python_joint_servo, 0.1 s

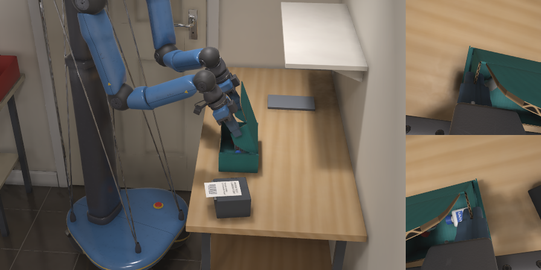R joints -9 7 108 5 -85 -6, 568 -117 163, 48 16 -86, 29 -96 -2, 2. L joints -31 5 111 -24 -96 47, 506 63 164, 48 18 -86, 38 -92 1, 2. Torso joints 745. Base. Camera 1170 -1711 1241, -35 76 -54, 91 42 0
right.servo_j([-0.164, 0.123, 1.891, 0.081, -1.483, -0.110])
right.gripper.move(0.002)
left.servo_j([-0.549, 0.094, 1.931, -0.421, -1.668, 0.827])
left.gripper.move(0.002)
torso.move(0.745)
base.move(0.000, 0.000, 0.000)

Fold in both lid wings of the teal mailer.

right.servo_j([-0.141, -0.027, 1.940, 0.130, -1.209, -0.144])
right.gripper.move(0.000)
left.servo_j([-0.653, -0.011, 1.922, -0.593, -1.494, 0.966])
left.gripper.move(0.000)
